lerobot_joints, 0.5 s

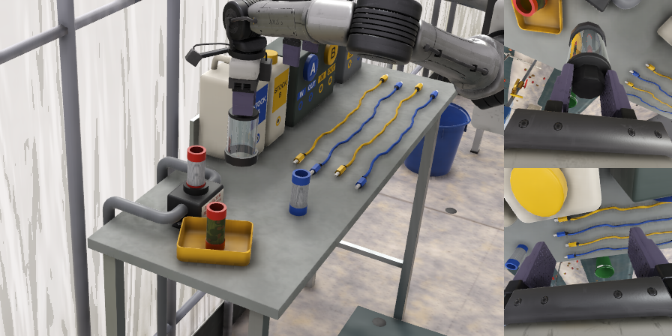R joints 91 7 -83 85 -90 98 -102, 514 59 228, 0 0 -100, 0 -100 0, 94. L joints -31 121 25 106 114 -74 48, 464 430 257, 0 0 -100, 36 -93 0, 37. Torso joints 341. Camera -204 1739 948, 38 -78 -49, -88 -47 5
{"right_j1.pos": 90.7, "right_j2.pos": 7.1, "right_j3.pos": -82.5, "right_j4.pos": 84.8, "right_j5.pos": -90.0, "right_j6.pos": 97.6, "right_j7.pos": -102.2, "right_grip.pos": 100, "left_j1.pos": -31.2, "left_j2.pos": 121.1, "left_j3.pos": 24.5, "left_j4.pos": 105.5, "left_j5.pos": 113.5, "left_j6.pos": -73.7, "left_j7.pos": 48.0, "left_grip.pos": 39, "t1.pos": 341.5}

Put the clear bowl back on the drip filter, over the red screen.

{"right_j1.pos": 90.7, "right_j2.pos": 7.1, "right_j3.pos": -82.5, "right_j4.pos": 84.9, "right_j5.pos": -90.0, "right_j6.pos": 97.6, "right_j7.pos": -102.1, "right_grip.pos": 100, "left_j1.pos": -40.1, "left_j2.pos": 130.3, "left_j3.pos": 26.9, "left_j4.pos": 84.6, "left_j5.pos": 122.6, "left_j6.pos": -74.7, "left_j7.pos": 56.9, "left_grip.pos": 0, "t1.pos": 341.5}
